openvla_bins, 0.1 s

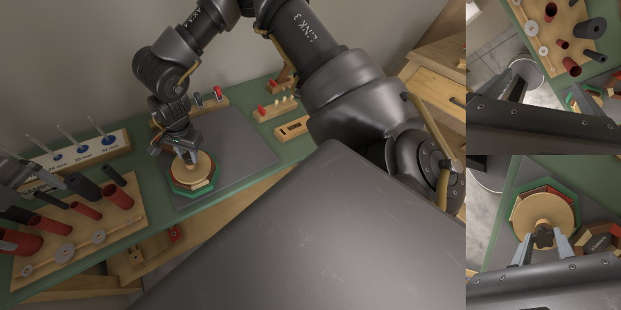R -143 5 587, 0 58 82, -94 -29 21, 38. L -386 112 356, 0 58 82, 23 -80 56, 110. Camera 1465, 0 -58 -82

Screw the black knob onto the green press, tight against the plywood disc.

128 128 128 128 152 162 1 128 128 128 128 128 128 255
